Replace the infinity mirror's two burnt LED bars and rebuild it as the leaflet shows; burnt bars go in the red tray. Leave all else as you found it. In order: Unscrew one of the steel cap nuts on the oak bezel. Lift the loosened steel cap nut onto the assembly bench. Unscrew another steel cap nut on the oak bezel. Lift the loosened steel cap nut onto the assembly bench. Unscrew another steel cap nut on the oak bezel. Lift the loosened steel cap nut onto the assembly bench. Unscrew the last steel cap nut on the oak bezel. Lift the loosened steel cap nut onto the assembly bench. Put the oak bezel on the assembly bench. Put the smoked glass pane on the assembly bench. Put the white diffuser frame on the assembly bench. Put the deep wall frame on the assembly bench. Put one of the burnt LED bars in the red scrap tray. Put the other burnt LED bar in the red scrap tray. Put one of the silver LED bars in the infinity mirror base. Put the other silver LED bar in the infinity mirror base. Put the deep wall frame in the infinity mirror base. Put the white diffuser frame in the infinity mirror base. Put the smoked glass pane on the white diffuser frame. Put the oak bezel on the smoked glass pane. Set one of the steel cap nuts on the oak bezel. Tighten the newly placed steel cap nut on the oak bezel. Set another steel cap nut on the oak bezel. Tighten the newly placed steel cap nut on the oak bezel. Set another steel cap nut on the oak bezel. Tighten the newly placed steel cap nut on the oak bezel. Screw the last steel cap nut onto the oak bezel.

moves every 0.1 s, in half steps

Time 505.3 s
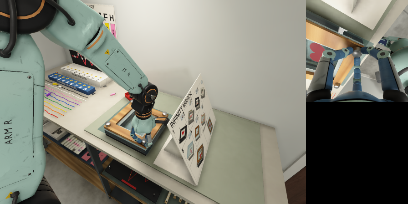C538 R492626348500600500454500411022t500480646i517510646m485510646e451500307

R500500500499392502500
R500500500500390500500m499501500
R500500500500390500500t500501500
R500500500499388502500t500501500
R500500500499388502500
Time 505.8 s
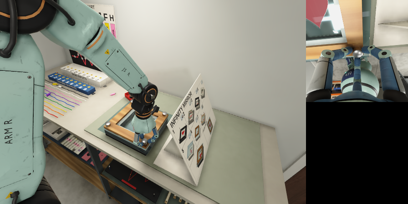C538 R492626348500600500552500415026t500479645i520511646m483511646e451500307

R500500500500388500500
R500500500500386500500
R500500500499388502500
R500500500499388502500
R500500500499388502500
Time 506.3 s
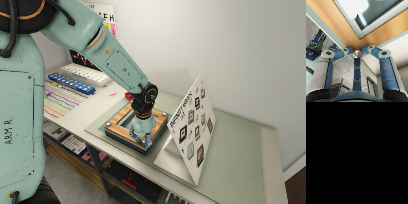C538 R492626348500600500600500504027t500479645i519511646m482511646e451500307

R500500500500388500500m502499499
R502500501500388500500
R499500502499388502500
R499500502499390502500
R500500500500388500500m503500499
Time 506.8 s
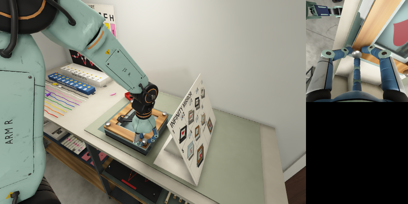C538 R492626348500600500546500589027t500479645i519511646m482511646e451500307

R500500500500388500500
R498500499500388500500
R498500499499388502500
R500500500498388501500
R500500500500390500500m502499499
